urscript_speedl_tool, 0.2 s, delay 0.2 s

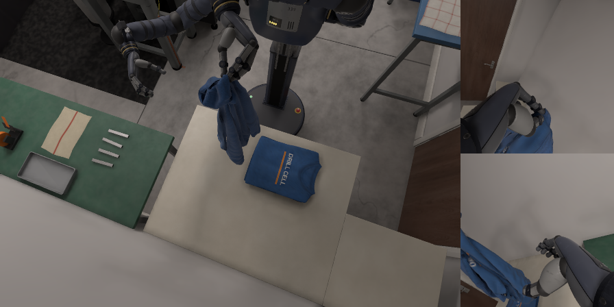R -337 838 505, 86 32 -40, -42 -4 -91, 79, tips 15 0 125, 21 94 126, 4 95 125, -12 93 122, -27 94 107. L -41 534 333, -37 40 -84, -92 0 40, 0, tips 13 -34 122, 21 -47 124, 9 -50 127, -13 -48 122, -27 -49 109. Base. Camera 2196, -7 96 26, 100 8 0

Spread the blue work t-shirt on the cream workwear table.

speedl(in_tool([0.001, -0.021, 0.057, 0.30, -0.56, -0.17]), a=5) # right
rq_move(66) # right
set_thumb([0.000, -0.027, 0.000]) # right
set_index([0.000, -0.002, 0.000]) # right
set_middle([0.000, -0.006, 0.000]) # right
set_ring([0.000, 0.000, 0.000]) # right
set_little([0.000, 0.000, 0.000]) # right
speedl(in_tool([0.020, -0.023, 0.050, 0.07, 0.05, -0.03]), a=5) # left
rq_move(255) # left
set_thumb([0.000, 0.000, 0.000]) # left
set_index([0.000, 0.000, 0.000]) # left
set_middle([0.000, 0.000, 0.000]) # left
set_ring([0.000, 0.000, 0.000]) # left
set_little([0.000, 0.000, 0.000]) # left
set_base([0.000, 0.000, 0.00])
